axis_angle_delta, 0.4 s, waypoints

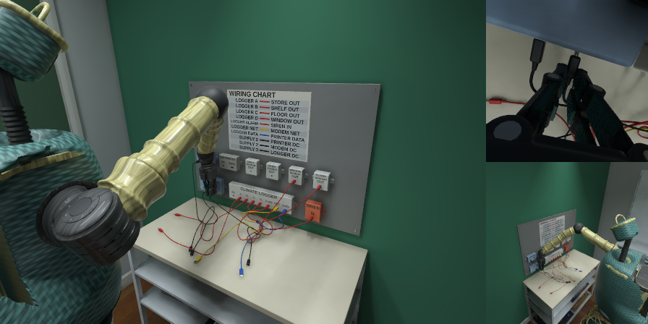R 839 131 126, 10 0 -99, 1 -100 0, 12. Camera -180 -747 766, 79 52 -34, 54 -84 -2

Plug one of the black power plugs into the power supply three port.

position: 0.9 0.0 0.1; rotation: 0.09 -0.96 -0.26 0.6; gripper: 0.6
